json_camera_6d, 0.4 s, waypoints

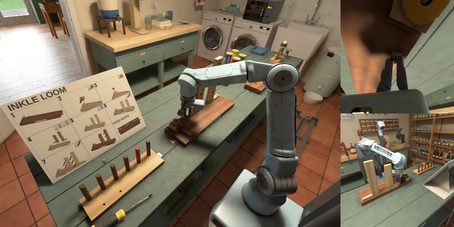R 78 4 849, -1 74 67, -99 -12 12, 10. Camera 601, 5 -76 -65
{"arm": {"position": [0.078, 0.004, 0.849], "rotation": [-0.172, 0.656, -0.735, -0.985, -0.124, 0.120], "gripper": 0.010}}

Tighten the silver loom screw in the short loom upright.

{"arm": {"position": [0.081, 0.002, 0.851], "rotation": [-0.863, 0.330, -0.382, -0.504, -0.578, 0.641], "gripper": 0.000}}
